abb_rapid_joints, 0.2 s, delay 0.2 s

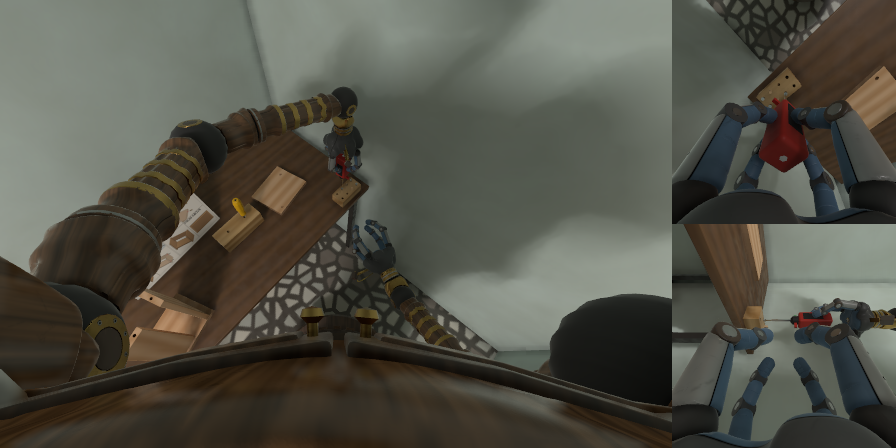R joints -48 -22 18 73 7 38 46, 526 -89 118, 89 46 -1, 33 -63 71, 50, tips 0 -35 179, 34 0 179, 0 35 179, -34 0 179. L joints 13 62 -92 63 66 -75 17, 744 -12 222, 0 -2 -100, -80 60 -1, 35, tips 0 27 177, 27 0 177, 0 -27 177, -28 0 178. Torso joints 617. Base. Camera 97 0 1079, 42 1 -91, 2 -100 0
T_ROB_R: MoveAbsJ [-47.9,-22.2,17.6,73.3,6.8,37.5,46.1], vmax, fine, tool0;
T_ROB_R: g_MoveTo 49.5;
T_ROB_R: Set_thumb [0.0,-34.6,179.0];
T_ROB_R: Set_index [34.2,0.1,179.0];
T_ROB_R: Set_middle [0.2,34.6,179.0];
T_ROB_R: Set_ring [-34.2,-0.1,179.0];
T_ROB_L: MoveAbsJ [13.1,62.0,-92.0,63.0,66.1,-75.0,16.7], vmax, fine, tool0;
T_ROB_L: g_MoveTo 34.6;
T_ROB_L: Set_thumb [0.0,27.5,176.9];
T_ROB_L: Set_index [26.5,-0.1,177.3];
T_ROB_L: Set_middle [0.3,-26.7,177.3];
T_ROB_L: Set_ring [-27.7,0.1,177.9];
Set_torso [617.1];
Set_base [0.0,0.0,0.0];

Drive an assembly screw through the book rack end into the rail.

T_ROB_R: g_MoveTo 49.4;
T_ROB_R: Set_thumb [0.0,-34.9,178.7];
T_ROB_R: Set_index [34.5,0.1,179.2];
T_ROB_R: Set_middle [0.2,35.3,179.1];
T_ROB_R: Set_ring [-34.5,-0.1,179.1];
T_ROB_L: g_MoveTo 19.9;
T_ROB_L: Set_thumb [0.0,-3.8,156.7];
T_ROB_L: Set_index [-18.4,-0.7,144.3];
T_ROB_L: Set_middle [0.0,18.3,144.3];
T_ROB_L: Set_ring [19.2,0.2,142.9];
Set_base [0.2,-0.1,0.0];
